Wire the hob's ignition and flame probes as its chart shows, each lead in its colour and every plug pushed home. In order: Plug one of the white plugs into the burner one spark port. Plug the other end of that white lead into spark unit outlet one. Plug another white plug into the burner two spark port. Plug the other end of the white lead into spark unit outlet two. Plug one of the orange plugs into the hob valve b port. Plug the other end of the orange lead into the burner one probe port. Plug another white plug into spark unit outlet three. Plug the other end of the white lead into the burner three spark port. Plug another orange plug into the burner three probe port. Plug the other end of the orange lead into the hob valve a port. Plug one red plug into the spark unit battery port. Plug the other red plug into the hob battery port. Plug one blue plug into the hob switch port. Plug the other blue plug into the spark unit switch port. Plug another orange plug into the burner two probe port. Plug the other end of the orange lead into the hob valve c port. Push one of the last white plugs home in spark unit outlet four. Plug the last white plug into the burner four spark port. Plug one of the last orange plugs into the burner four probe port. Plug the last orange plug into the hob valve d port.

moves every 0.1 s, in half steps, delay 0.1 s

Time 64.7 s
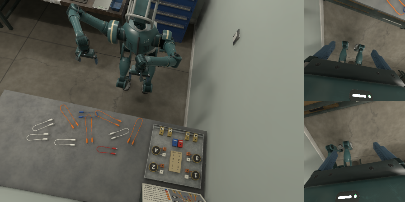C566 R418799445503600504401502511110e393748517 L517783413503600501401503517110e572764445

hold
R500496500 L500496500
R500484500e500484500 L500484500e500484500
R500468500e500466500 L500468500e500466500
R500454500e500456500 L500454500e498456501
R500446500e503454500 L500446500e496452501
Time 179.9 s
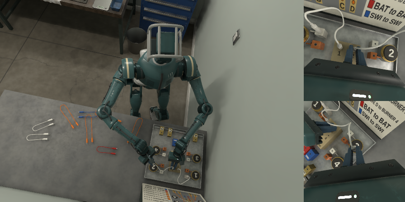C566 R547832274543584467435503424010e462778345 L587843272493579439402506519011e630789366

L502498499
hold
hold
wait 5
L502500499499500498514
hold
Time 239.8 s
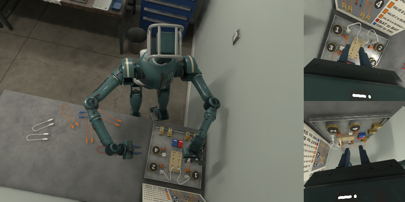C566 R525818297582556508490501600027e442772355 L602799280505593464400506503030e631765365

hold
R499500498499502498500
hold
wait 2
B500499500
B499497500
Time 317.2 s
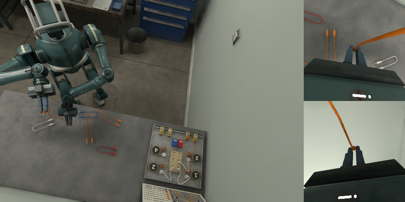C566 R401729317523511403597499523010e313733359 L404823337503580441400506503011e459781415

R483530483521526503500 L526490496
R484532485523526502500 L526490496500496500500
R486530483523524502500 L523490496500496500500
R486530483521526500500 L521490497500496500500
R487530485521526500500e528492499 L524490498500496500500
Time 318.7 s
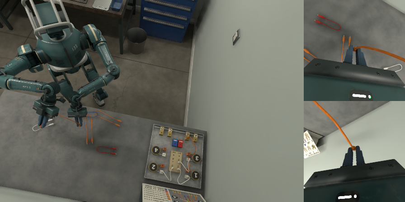C566 R389755308464568436588501452010e335725362 L423815335509581442400507494011e468776419

R499526498519524489500e522496505 L521490497500496500500
R502526499518524487500e523498502 L521490497
R503524497517524486500 L521490497501496502500
R504524499517524483500 L520492496
R506524500517524483500 L520492496502498499500
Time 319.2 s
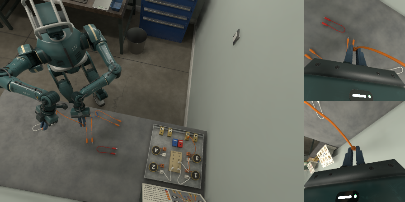C566 R389763308461582458574501433010e341725362 L429812334511582443401506490011e470775420

R507524499515524484500 L520490499500496500500
R509524498514524483500 L520490499500496500500
R510524499514524483500 L521492497
R510524499514524483500 L520492496500496500500
R513522500513524481500 L519492497500496500500
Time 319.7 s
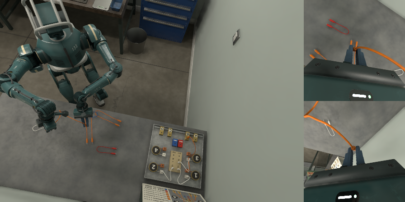C566 R392770309468593480557502418010e344730359 L435810333513582444401507488011e472774421

R514522498511524480500 L519490497
R514522498510524478500e493512492 L520490499500498500500
R514522498509524479500 L520490499500496500500
R514520498507524478500 L521490497500496500500
R516520497507524478500 L520492496
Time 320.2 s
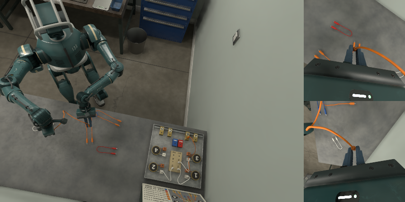C566 R397776309484599496537502407010e344735356 L440807333514582444401507485011e474773422

R516522497507524478500 L520492496500496500500
R516522497505524478500 L519490497
R515520495505524478500 L519490497502498499500
R516520497505524478500 L520492499503496500500
R516522497502524477500 L521492497
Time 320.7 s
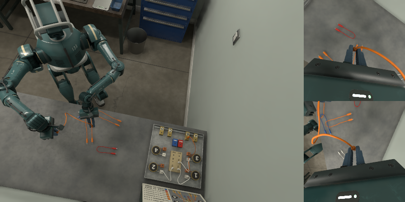C566 R402782308505600503515502401011e337740353 L446805332516582445402507482011e475771423

R517522496502524477500 L523490496500496500500
R516520494500524476500 L521488497
R516520494499524477500 L521490497500496500500
R516520494497526479500 L523490496
R518522493497526479500 L523490496500496500500
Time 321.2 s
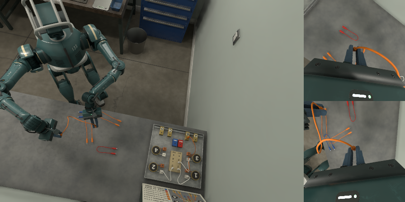C566 R407787306527596500492502400010e327745351 L452802331518583446403507478011e476770424

R518522493496524480500 L523490496
R518520493495524478500 L521490497500496500500
R518520493495526478500 L521490497
R513518494494522481500 L519490497500498500500
R512514495495518485500e481502503 L517492498500498500500
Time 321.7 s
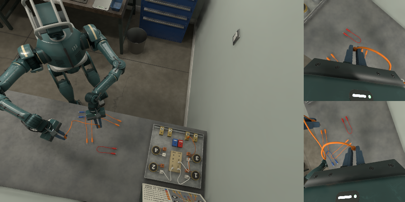C566 R413792303544589487468502405010e319749351 L458799330519583447403507475011e477769425

R510512497495514488500 L514496498500498500500
R507508499496510493500 L509498498500498500500
L504498499
hold
L500500500
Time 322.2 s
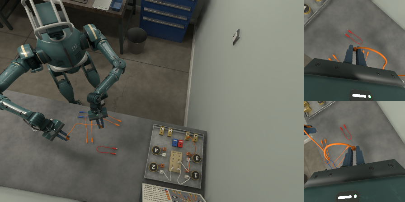C566 R415795302550584479457503410010e315750351 L461798330520583447404507474011e477768425

hold
hold
B501501500
B502503500
R502500499 B503506500
B505509500
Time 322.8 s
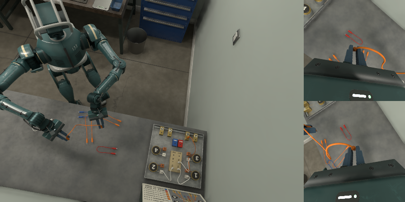C566 R415795302550584479457503410010e316750351 L462798330520583447404507474011e478768425

B506511500
B507513500
B509514500
B510517500
B511519500
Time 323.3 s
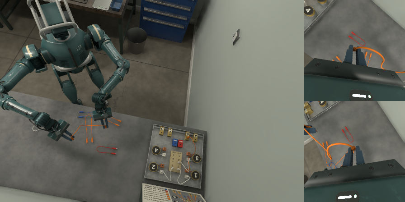C566 R423794302550584479457502410010e323750352 L469798330520583447404507474011e485768425

B512521500
B513523501
B515525501
B516527500
B516528500
